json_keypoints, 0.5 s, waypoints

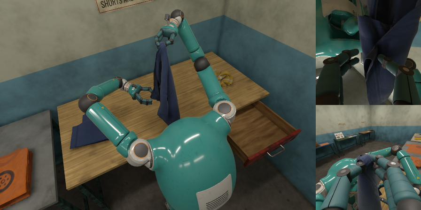R 365 -49 1442, -65 74 -18, 76 65 -1, 0, tips 0 -2 143, 12 7 148, -12 1 146. L 367 32 1133, -76 -61 -21, 62 -78 1, 43, tips 0 31 145, 12 -30 147, -12 -30 146. Base. Camera -338 269 1871, 63 -24 -73, -43 -90 -8
{"right": {"points": [442.1, -138.3, 1463.5, 357.0, -55.8, 1442.4, 372.1, -42.7, 1442.2], "thumb": [0.0, -2.1, 142.8], "index": [11.5, 6.8, 147.5], "middle": [-11.5, 1.3, 146.1]}, "left": {"points": [458.5, 105.3, 1158.7, 386.5, 7.4, 1133.6, 347.2, 56.7, 1133.2], "thumb": [0.0, 30.6, 145.3], "index": [11.5, -29.6, 146.8], "middle": [-11.5, -29.5, 146.5]}, "base": [0.0, 0.0, 0.000]}

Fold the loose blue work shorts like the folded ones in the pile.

{"right": {"points": [442.0, -138.2, 1464.0, 356.9, -55.7, 1442.9, 372.0, -42.6, 1442.7], "thumb": [0.0, 16.1, 132.3], "index": [11.5, -13.3, 137.4], "middle": [-11.5, -15.8, 136.8]}, "left": {"points": [456.5, 104.2, 1158.0, 381.5, 10.1, 1132.8, 348.4, 51.5, 1132.5], "thumb": [0.0, 25.6, 145.3], "index": [11.5, -24.6, 146.8], "middle": [-11.5, -24.5, 146.4]}, "base": [-0.1, 0.0, 0.000]}
